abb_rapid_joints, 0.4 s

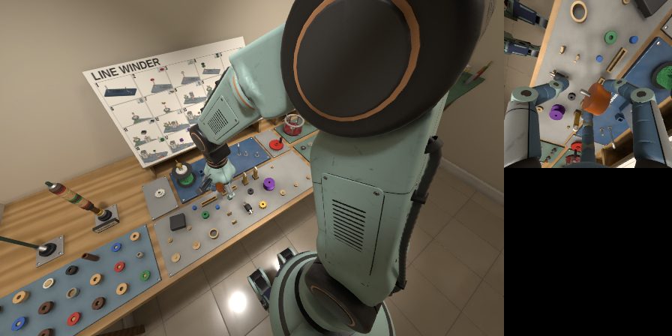R joints -13 8 123 -3 41 15, 355 86 130, 0 0 -100, 100 1 0, 56, tips 0 -41 147, 30 18 147, -29 16 147. Torso joints 246. Base. Camera 37 171 669, 50 -32 -80, -53 -85 0
MoveAbsJ [-13.2,7.9,122.8,-2.9,40.6,14.7], vmax, fine, tool0;
g_MoveTo 56.2;
Set_thumb [0.0,-40.9,146.6];
Set_index [29.6,17.5,147.1];
Set_middle [-28.5,16.4,147.3];
Set_torso [245.8];
Set_base [0.0,0.0,0.0];

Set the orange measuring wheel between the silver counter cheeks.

MoveAbsJ [-8.5,16.5,103.7,-1.8,50.8,9.1], vmax, fine, tool0;
g_MoveTo 40.9;
Set_thumb [0.0,-40.6,146.5];
Set_index [17.8,16.4,144.1];
Set_middle [-16.8,15.6,144.3];
